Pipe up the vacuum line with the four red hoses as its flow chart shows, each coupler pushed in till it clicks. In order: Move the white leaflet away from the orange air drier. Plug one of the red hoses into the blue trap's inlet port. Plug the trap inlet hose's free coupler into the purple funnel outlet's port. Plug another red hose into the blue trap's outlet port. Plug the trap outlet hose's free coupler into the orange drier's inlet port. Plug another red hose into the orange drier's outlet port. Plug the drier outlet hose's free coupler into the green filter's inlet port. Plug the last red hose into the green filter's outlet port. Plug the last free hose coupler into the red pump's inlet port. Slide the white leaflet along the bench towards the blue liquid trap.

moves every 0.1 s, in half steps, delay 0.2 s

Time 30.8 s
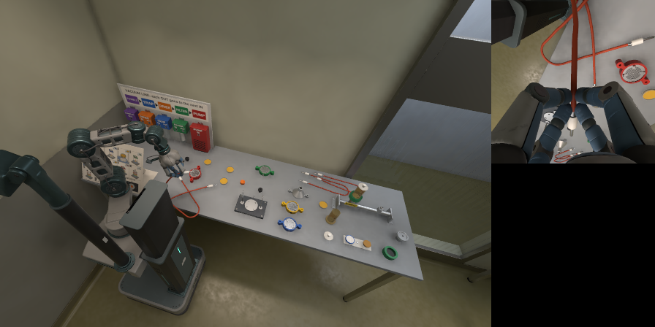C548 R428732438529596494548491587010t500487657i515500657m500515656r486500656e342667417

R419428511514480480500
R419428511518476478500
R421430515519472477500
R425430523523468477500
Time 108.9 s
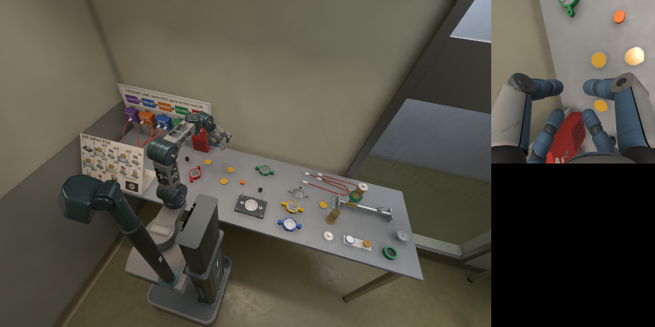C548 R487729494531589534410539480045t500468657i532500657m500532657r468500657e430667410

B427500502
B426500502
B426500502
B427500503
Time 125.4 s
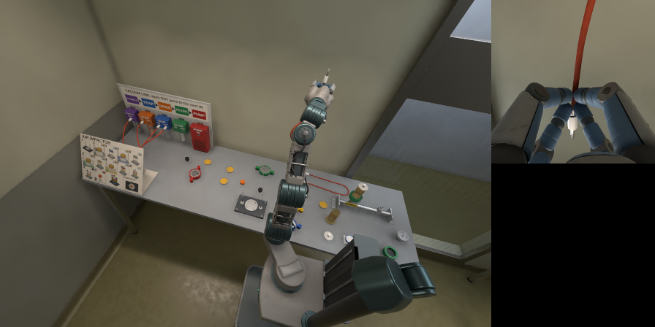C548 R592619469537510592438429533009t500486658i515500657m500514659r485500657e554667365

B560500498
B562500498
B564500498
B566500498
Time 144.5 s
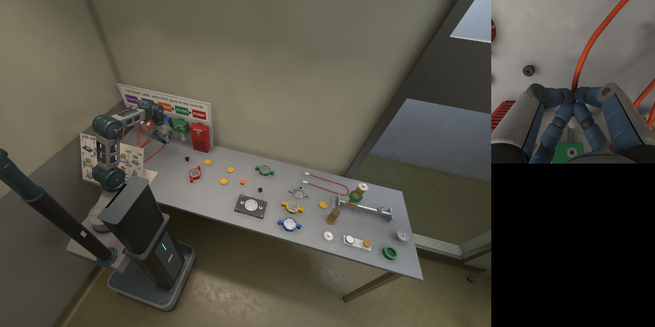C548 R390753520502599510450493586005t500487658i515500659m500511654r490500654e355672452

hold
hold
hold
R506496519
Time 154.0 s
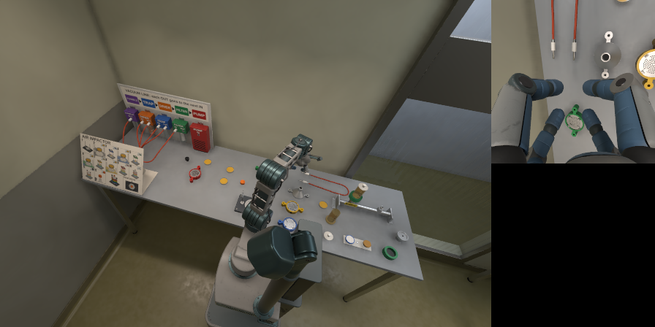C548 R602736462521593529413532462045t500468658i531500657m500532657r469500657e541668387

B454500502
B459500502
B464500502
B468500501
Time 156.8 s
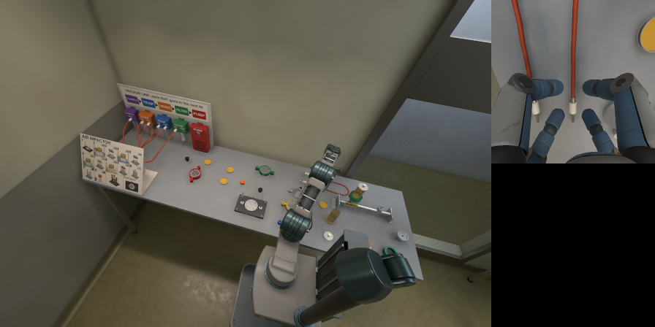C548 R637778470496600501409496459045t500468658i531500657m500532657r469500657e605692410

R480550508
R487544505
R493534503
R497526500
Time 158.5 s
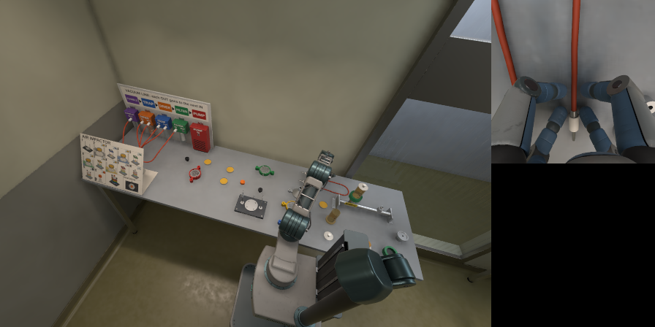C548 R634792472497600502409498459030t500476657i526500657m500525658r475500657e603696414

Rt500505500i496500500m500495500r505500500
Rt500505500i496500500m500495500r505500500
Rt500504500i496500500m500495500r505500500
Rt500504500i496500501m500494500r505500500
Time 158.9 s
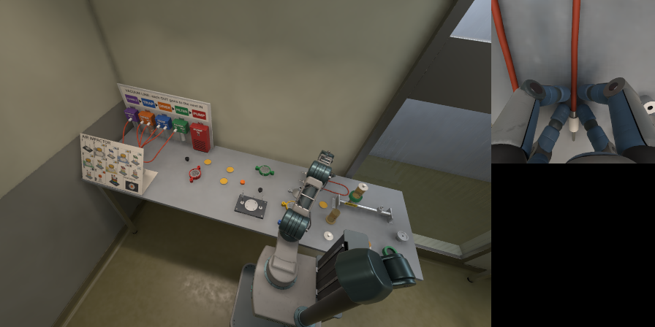C548 R634792472497600502409498459018t500482657i521500657m500519658r481500658e603696414

Rt500505500i496500500r506500499
Rt500505500i495500500m500493499r507500499
Rt500506500i494500500m500492499r508500499
Rt500501499i493500499m500491498r509500498
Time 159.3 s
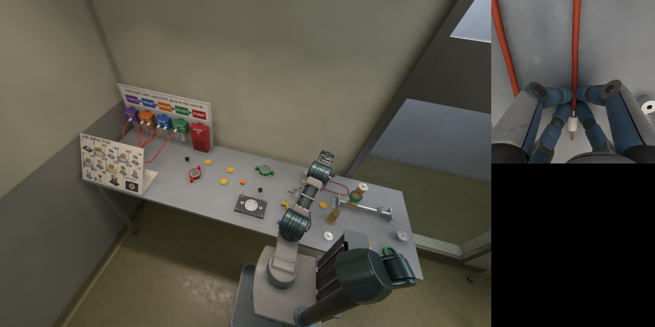C548 R634792472497600502409498459013t500485658i519500658m500517659r483500659e604696414

Ri497500499m500495498r510500498
Rt500509496i489500495m500487494r512500494
Rt500518491i476500486m500474484r526500484
R498512499500500500500t500526485i464500476m500462474r537500473
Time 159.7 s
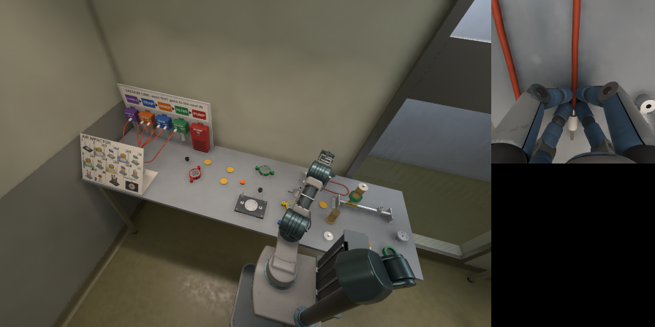C548 R634791472497600502409498459012t500485659i518500659m500517660r485500660e604696414

R500508500t500527482i462500472m500459469r541500469
R502502501i465500474m500459470r540500470
R502492501501500498500
R500478500
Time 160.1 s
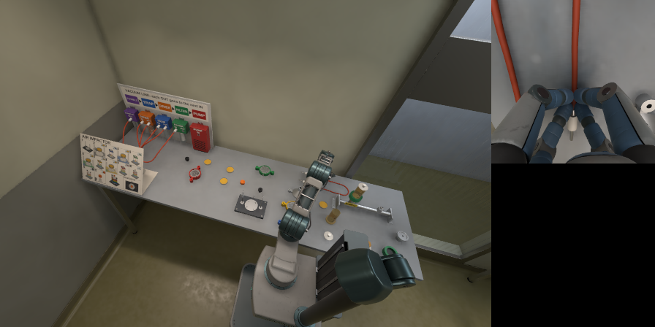C548 R633792472497600502409498459008t500488658i514500657m500515659r486500659e603696414

R503458502504496498500t500521488i471500481m500466478r533500477
R509438509511488495500t500515492i479500488m500474485r525500485
R515416513520482492500t500513493i482500490m500477487r522500487
R518394515527480492500
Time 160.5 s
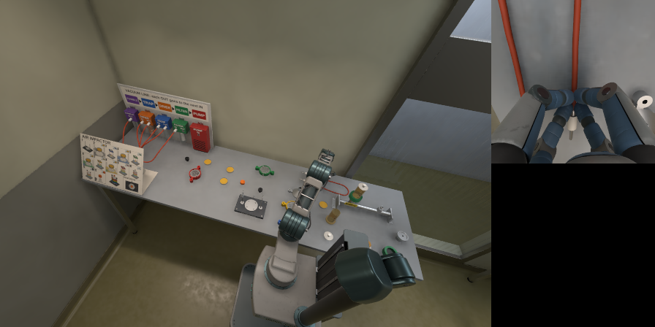C548 R634787472498600504409499458007t500489657i514500657m500515659r487500659e602693413

R518380515532482496500t500514492i481500489m500475486r524500486
R518376513536486501500
R511376508539492508500t500516491i477500486m500472483r527500483
R507374505541502514500t500519489i474500483m500469480r531500480
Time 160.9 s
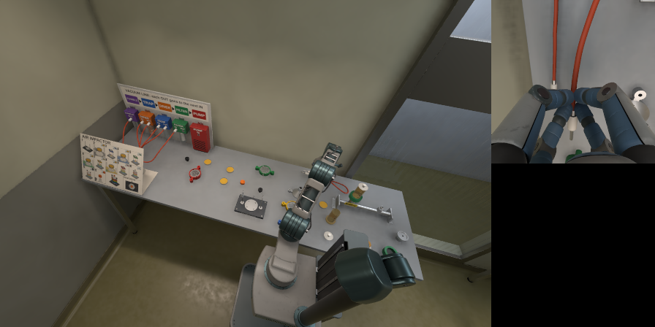C548 R638765476501597522416513447007t500489658i514500658m500515659r486500659e601683402

R499374502541512519500t500521487i471500480m500465477r534500476
R487374498539522525500t500523485i468500477m500462473r537500473
R472376498535532530500t500525483i466500475m500460470r539500470
R464380499530538534500
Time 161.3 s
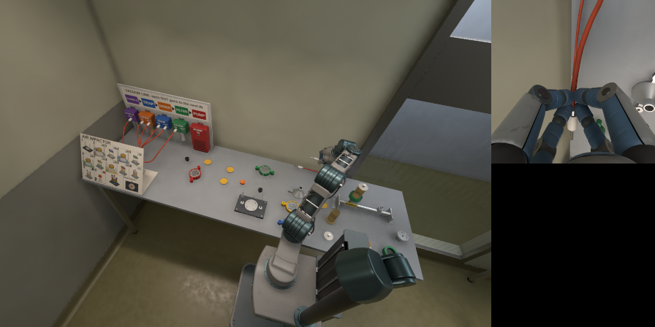C548 R639738478494587550414521453007t500490657i513500657m500515659r486500659e603676389

R456382501525540534500t500524484
R448386500523542533500e457478457
R442386503522542535500r539500470
R437388502522542535500
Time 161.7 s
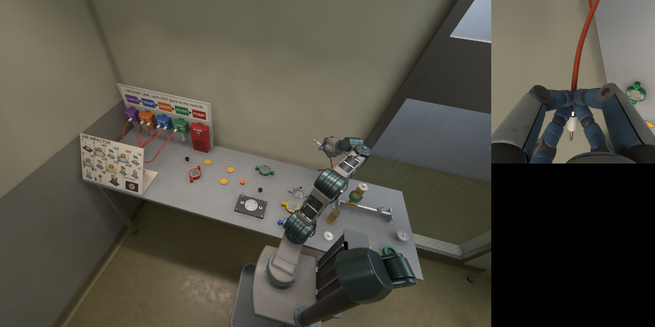C548 R632711478492572569402507482005t500491657i512500657m500515659r487500659e598670379

R438388505522540535500
R439388503522536535500
R443388504524530536500
R447388506525526537500
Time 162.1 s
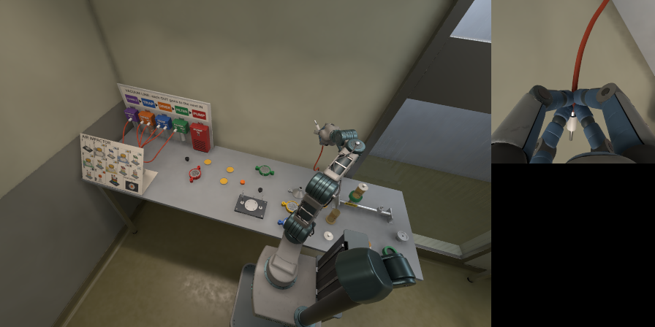C548 R619686479499558581402482512005t500491657i512500657m500515659r487500659e586667371

R450388509526516536500
R455392508527506534500
R467398501529502532500
R474398492530502526500
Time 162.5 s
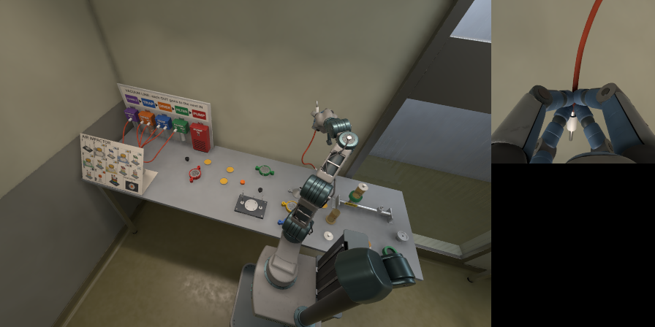C548 R607661480502543590415453524005t500491657i512500657m500515659r487500659e582667368

R484400471529510518500
R501406442525522510500
R513414419519528504500
R518426405514524500500
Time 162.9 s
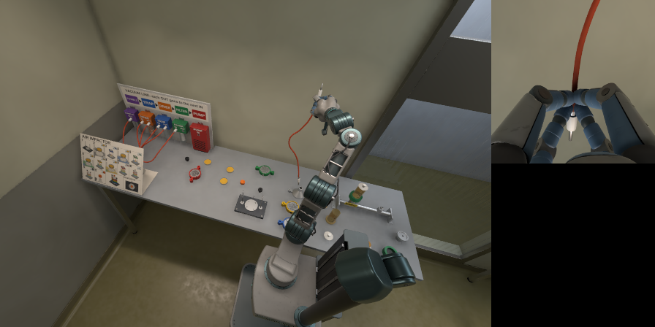C548 R601639478499524597427434515005t500491657i512500657m500515659r487500659e584667366

R519442411510516500500
R514456424507506500500
R505472452
R502488480
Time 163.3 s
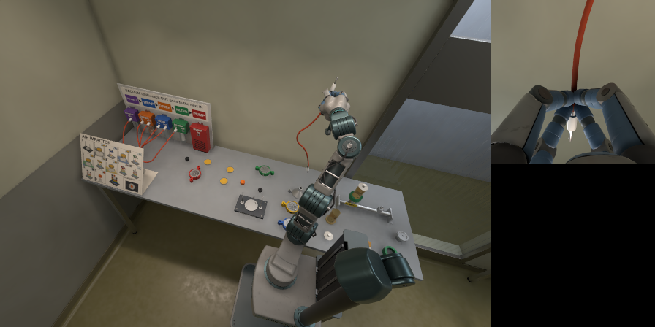C548 R605623460515512598431430519005t500491657i512500656m500515659r487500659e579667356

hold
hold
hold
hold
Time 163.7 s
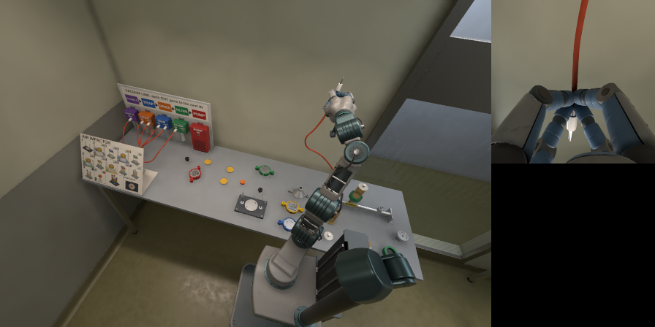C548 R606619453515511598431430519005t500491657i512500656m500515659r487500659e584667353

B503500500
B508500500
B513500499
B519500499
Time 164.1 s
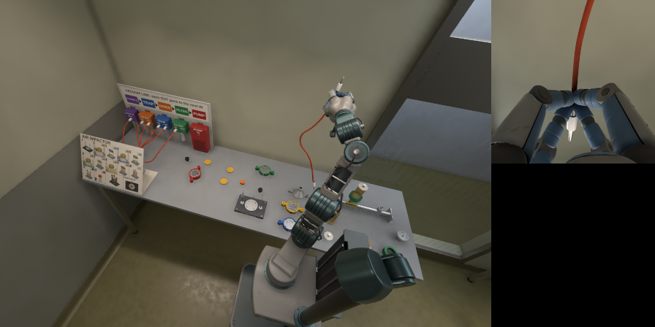C548 R606619453515511598431430518005t500491657i512500656m500515659r487500659e583667354

B524500499
B530500499
B535500498
B539500498
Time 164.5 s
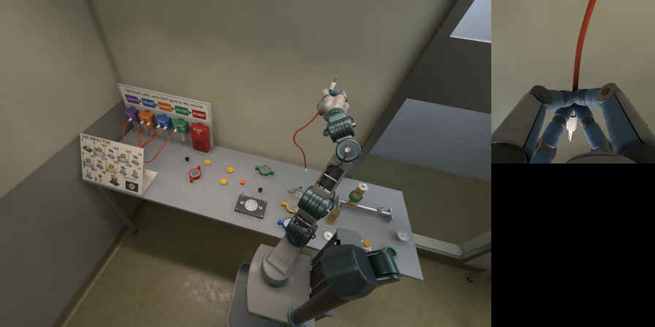C548 R598619455515511598431430519005t500491657i512500656m500515659r487500659e576667355

B543500498
B548500498
B553500497
B556500497
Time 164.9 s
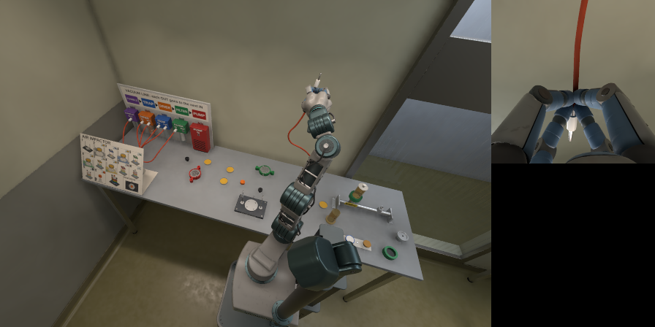C548 R582619459516511598431430519005t500491657i512500656m500515659r487500659e559667359

B559500497
B562500497
B565500497
B567500497
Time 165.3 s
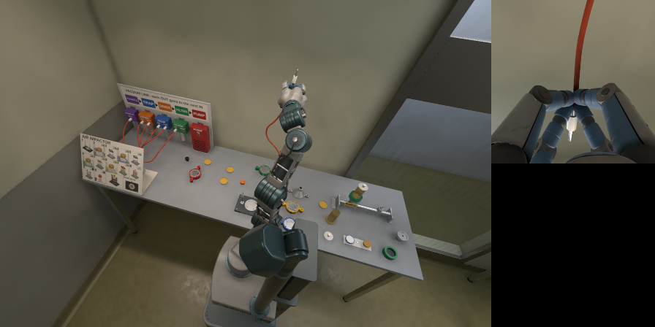C548 R559619465516511598432430519005t500491657i512500656m500515659r487500659e535667365

B569500497
B570500497
B571500497
B572500497
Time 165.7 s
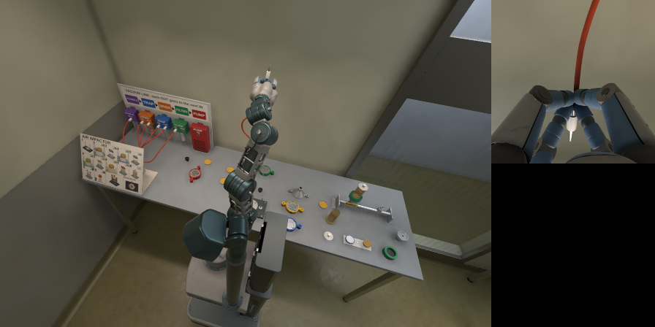C548 R531619472517511598432430520005t500491657i512500656m500515659r487500659e506667372

B572500496
B572499496
B571499497
B570500499
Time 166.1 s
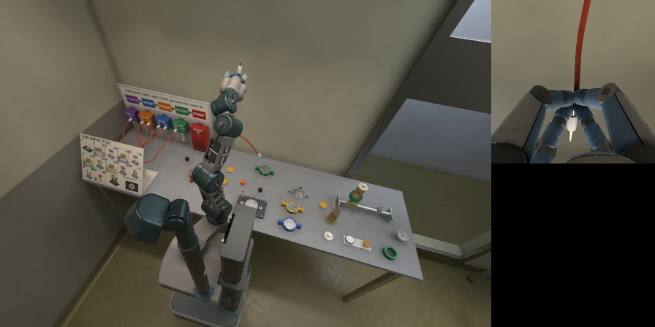C548 R500619480518511598432430521005t500491657i512500656m500515659r487500659e475667380

B568500500
B566500498
B564500497
B561500497
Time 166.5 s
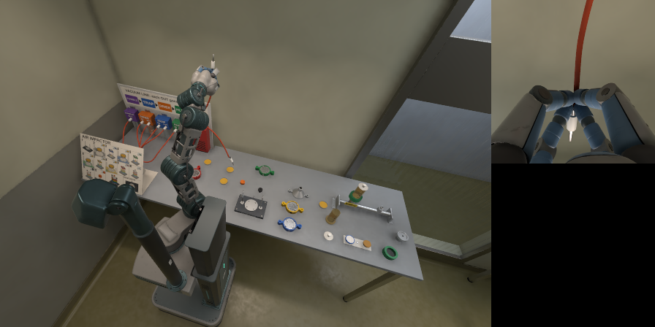C548 R471619488519511598432430521005t500491657i512500656m500515659r487500659e445667389

B558500497
B554500497
B551500497
B547500498
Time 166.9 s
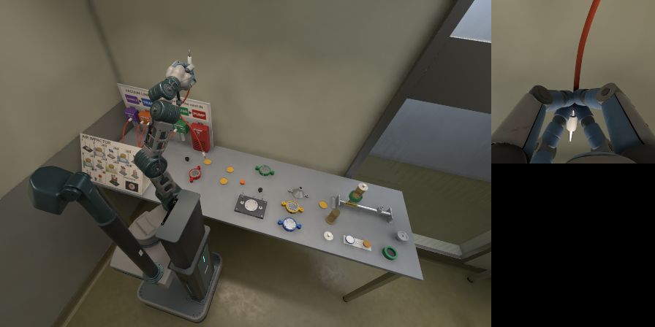C548 R445619495520511597432430522005t500491657i512500656m500515659r487500659e419667396

B542500498
B537500498
B533500498
B528500499
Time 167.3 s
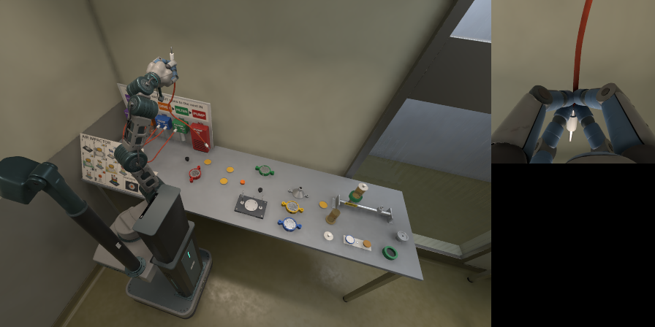C548 R426619501520511597432430522005t500491657i512500656m500515659r487500659e399667402

B522500499
B516500500
B511500500
B506500500
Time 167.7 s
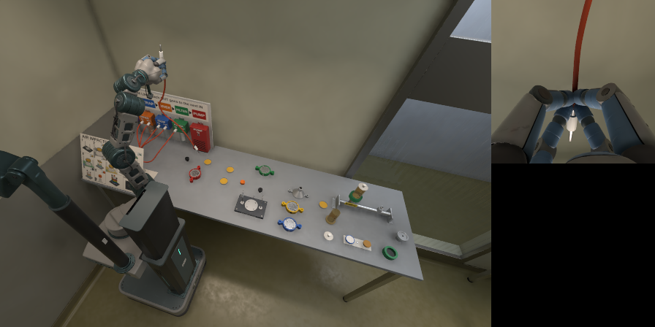C548 R415619504521511597432430522005t500491657i512500656m500515659r487500659e386667405

hold
hold
hold
hold
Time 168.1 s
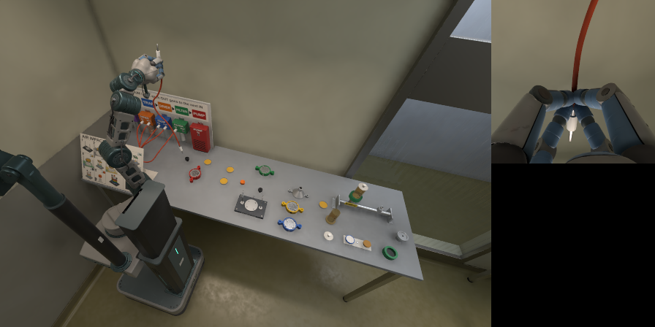C548 R412619505521511597432430523005t500491657i512500656m500515659r487500659e383667406

hold
hold
hold
R505536511492502501500
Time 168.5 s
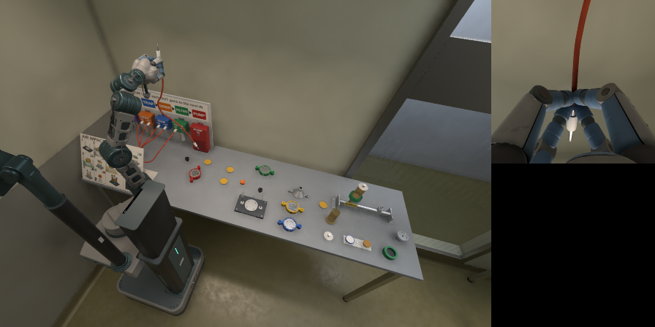C548 R412619505521511597432430523005t500491657i512500656m500515659r487500659e384667406

R511574520482504505500
R512600525475506504500
R513614524472508505500
R509620519471510506500
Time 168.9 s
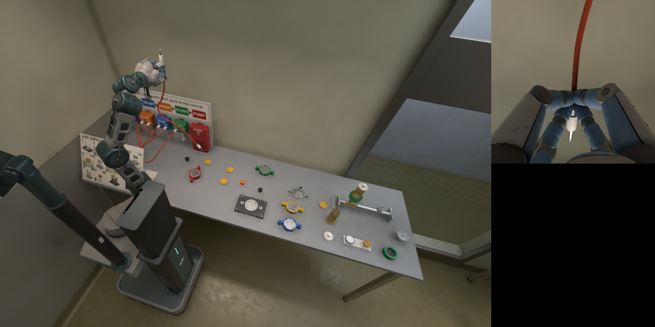C548 R413624506522515596433430526005t500491657i512500656m500515659r487500659e380668406

R505620511468512507500
R500620500468514507500
R495620489470516508500
R486618478469518510500
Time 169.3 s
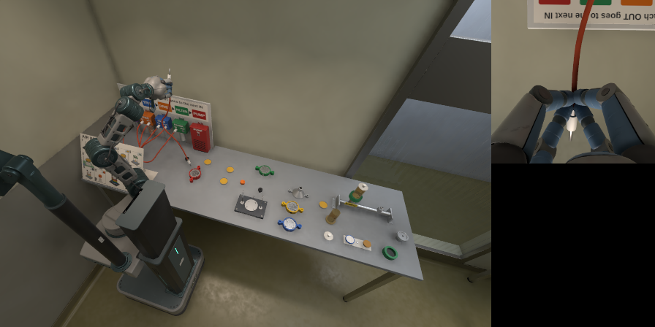C548 R415653511527538589439436546005t500491657i512500656m500515659r487500659e367669408

R482616473466520513500
R479616481464518516500
R480618493460514518500
R482618512456510521500
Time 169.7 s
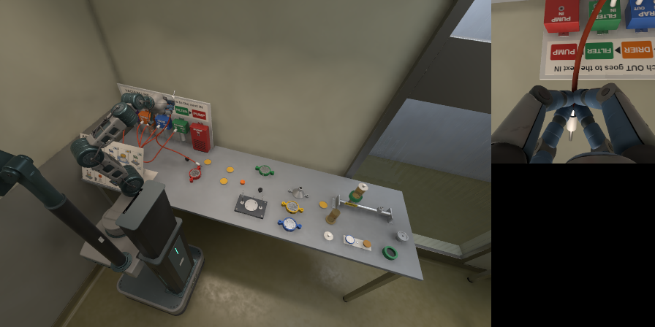C548 R413679507533559574450444566005t500491657i512500656m500515659r487500659e352670408

R484616526454506524500
R484616533457500523500
R484618533462494522500t500521486i470500478m500463474r536500473
R482618529466490520500t500516491i478500486m500470482r529500481
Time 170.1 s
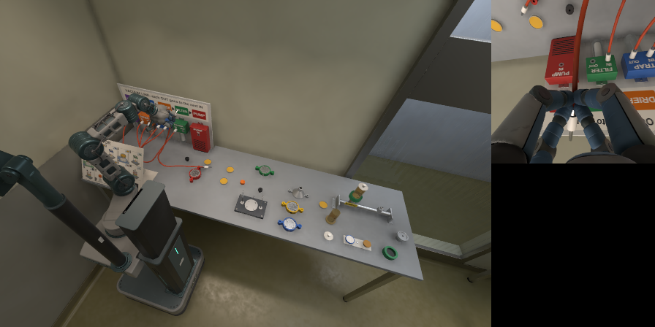C548 R409702507528580553461459583005t500491657i512500656m500515659r487500659e352667417

R482616526470486515500m500471482
R481616523472484512500t500518489i475500483m500468479r532500478
R482610519473482510500t500520487i472500480m500464476r535500475
R484592516480484508500t500522485i469500477m500461472r538500471
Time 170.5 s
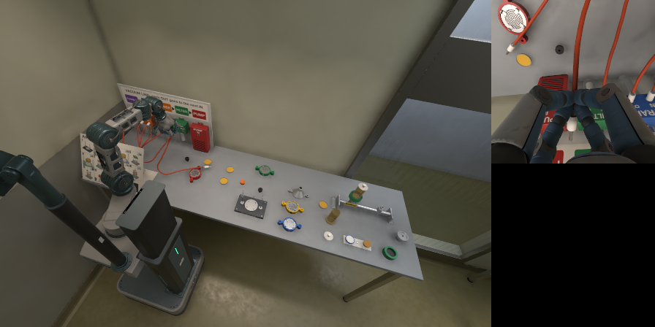C548 R405732513511596526461480590005t500491657i512500657m500515659r487500659e361668434

R489568512487488505500t500523484i467500476m500460471r539500470
R494536505493494503500
hold
R501500498500500500500t500519488i474500482m500467478r533500477
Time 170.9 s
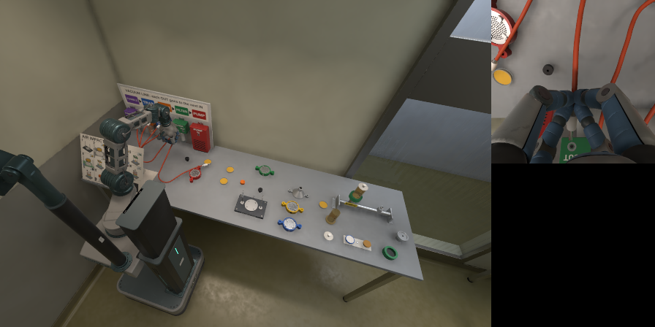C548 R401751516504599512452491587005t500491657i512500656m500515659r487500659e367672446

Rt500513493i482500489m500475485r525500485
Rt500511494i485500491m500478488r521500487
hold
R504498508499496502500
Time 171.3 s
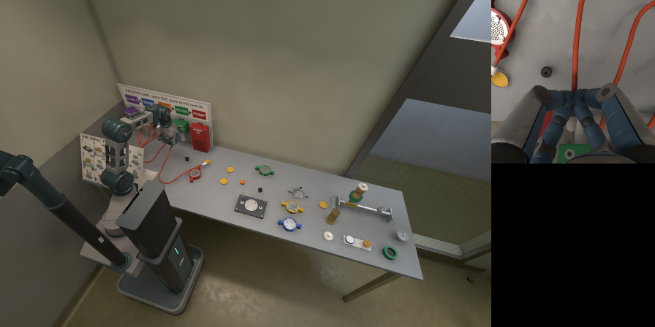C548 R401754516503599510451493587005t500491657i512500657m500515659r487500659e368672447

R515500528497490500500
R523502543494488501500
R524500546496490502500
R518500540499494502500
